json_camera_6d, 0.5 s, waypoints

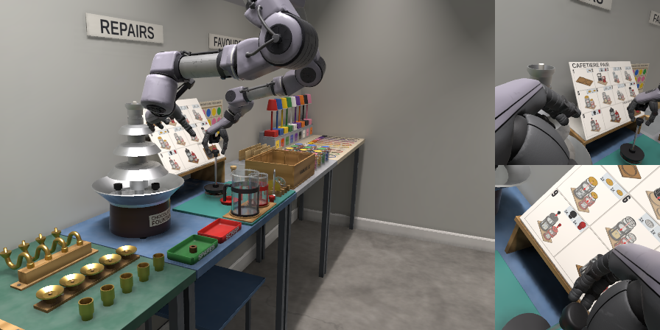R -125 -55 1610, 0 97 24, -100 -2 6, 37, tips 15 21 124, 23 73 125, 5 73 125, -11 40 66, -27 38 59. L -190 -110 1124, 37 52 77, 68 41 -60, 96, tips 15 11 123, 26 -103 125, 5 -104 125, -16 -104 122, -40 -101 104. Base. Camera 513, 1 -97 -23
{"right": {"position": [-0.125, -0.055, 1.610], "rotation": [-0.067, 0.234, -0.970, -0.998, -0.017, 0.064], "gripper": 0.037, "thumb": [0.015, 0.021, 0.124], "index": [0.023, 0.073, 0.125], "middle": [0.005, 0.073, 0.125], "ring": [-0.011, 0.040, 0.066], "little": [-0.027, 0.038, 0.059]}, "left": {"position": [-0.190, -0.110, 1.124], "rotation": [0.630, -0.748, 0.206, 0.684, 0.409, -0.604], "gripper": 0.096, "thumb": [0.015, 0.011, 0.123], "index": [0.026, -0.103, 0.125], "middle": [0.005, -0.104, 0.125], "ring": [-0.016, -0.104, 0.122], "little": [-0.040, -0.101, 0.104]}, "base": [0.000, 0.000, 0.000]}

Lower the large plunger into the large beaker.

{"right": {"position": [-0.126, -0.057, 1.610], "rotation": [0.853, 0.120, -0.507, -0.521, 0.190, -0.832], "gripper": 0.038, "thumb": [0.015, 0.021, 0.124], "index": [0.023, 0.074, 0.125], "middle": [0.005, 0.073, 0.125], "ring": [-0.012, 0.040, 0.065], "little": [-0.027, 0.038, 0.059]}, "left": {"position": [-0.190, -0.111, 1.124], "rotation": [0.631, -0.746, 0.213, 0.683, 0.404, -0.608], "gripper": 0.096, "thumb": [0.015, 0.011, 0.124], "index": [0.026, -0.104, 0.125], "middle": [0.005, -0.104, 0.125], "ring": [-0.016, -0.104, 0.122], "little": [-0.039, -0.102, 0.104]}, "base": [0.000, 0.000, 0.000]}
